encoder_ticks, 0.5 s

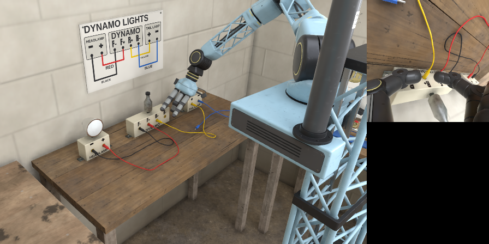R joints 47 76 47 97 -31 32 -119, 724 -10 939, 4 52 -86, -53 74 42, 22, tips 0 -24 157, 30 122 159, 0 21 160, -30 122 159. Torso joints 752. Base. Camera -369 865 1692, 66 -56 -50, -64 -77 3
2577,2909,2578,3147,1692,2411,698,22,0,-24,157,30,122,159,0,21,160,-30,122,159,752,0,0,2048

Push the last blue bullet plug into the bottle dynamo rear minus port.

2555,2850,2538,3181,1470,2516,444,21,0,-23,158,30,125,156,0,22,159,-30,125,156,754,0,0,2048
